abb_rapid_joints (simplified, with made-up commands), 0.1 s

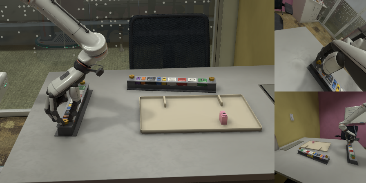R joints 19 35 95 -51 100 124, 477 -245 65, -1 0 -100, -97 -24 1, 14, tips 19 49 176, 34 83 177, 9 87 178, -14 61 80, -31 60 72. Torso joints 451. Base. Camera 624 -1525 741, 9 91 -41, 99 -11 -2
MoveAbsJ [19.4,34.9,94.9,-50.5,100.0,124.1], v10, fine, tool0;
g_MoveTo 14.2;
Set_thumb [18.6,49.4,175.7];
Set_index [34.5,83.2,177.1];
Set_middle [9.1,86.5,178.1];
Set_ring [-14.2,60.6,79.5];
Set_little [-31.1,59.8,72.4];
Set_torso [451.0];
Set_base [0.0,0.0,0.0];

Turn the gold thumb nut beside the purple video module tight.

MoveAbsJ [21.1,36.3,92.4,-47.8,103.2,127.1], v150, fine, tool0;
g_MoveTo 0.3;
Set_thumb [31.7,67.4,169.7];
Set_index [31.4,74.2,174.1];
Set_middle [8.4,74.6,173.2];
Set_ring [-14.7,60.4,79.6];
Set_little [-30.0,58.9,72.9];
Set_base [0.1,0.0,0.0];
